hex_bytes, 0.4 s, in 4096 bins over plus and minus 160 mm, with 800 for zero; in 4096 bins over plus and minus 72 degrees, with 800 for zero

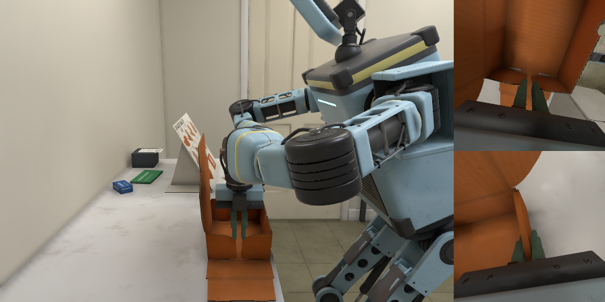R 20 431 992, -50 86 -1, 1 1 100, 9. L 28 386 761, 0 100 0, 100 0 -2, 11. Base. Camera 1223, 0 23 97, 100 1 0

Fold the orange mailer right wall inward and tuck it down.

7997F789E7F78067F3EB67E480C79D7FB808800DF9800800800
